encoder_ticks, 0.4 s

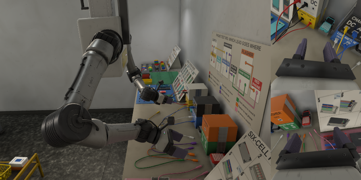R joints -27 68 -30 128 -45 -47 -78, 333 -360 178, 90 0 -44, 0 -100 0, 94. L joints 8 34 -72 119 -46 -98 -85, 338 179 132, 81 39 -43, 43 -90 0, 50. Torso joints 528. Base. Camera 219 -995 681, -8 93 -37, 100 6 -6
1740,2825,1706,3508,1541,1509,1159,94,2141,2438,1234,3405,1528,937,1085,50,528,0,0,2048

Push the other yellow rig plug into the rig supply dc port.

1740,2824,1706,3508,1540,1509,1158,94,1968,2393,1338,3332,1425,901,1185,50,528,0,0,2048
